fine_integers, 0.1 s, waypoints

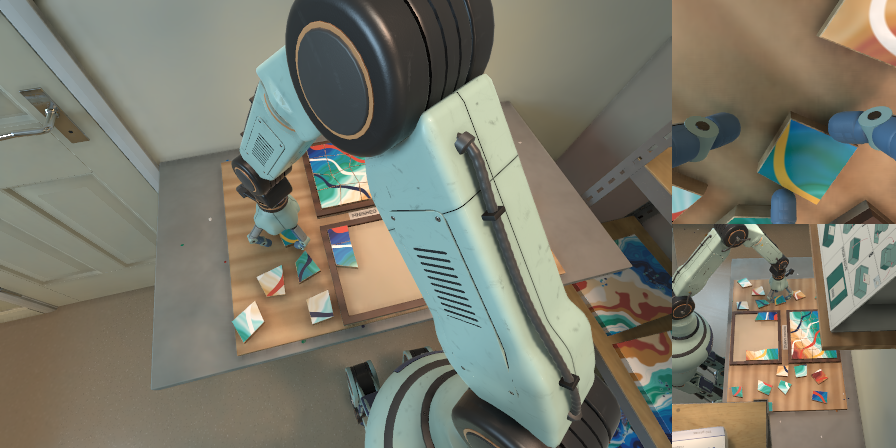R 391 235 28, 0 0 -100, 23 -97 0, 62, tips 0 -39 141, 34 20 141, -34 19 141. Base. Camera 37 195 685, 47 -11 -87, -23 -97 0
39064,23480,2751,-31175,-3694,39,6232,0,-3874,14139,3420,1964,14121,-3415,1944,14133,0,0,0

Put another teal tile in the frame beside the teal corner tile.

39066,23482,2764,-31214,-3860,24,6213,0,-3883,14136,3436,1933,14136,-3403,1946,14141,-62,5,1
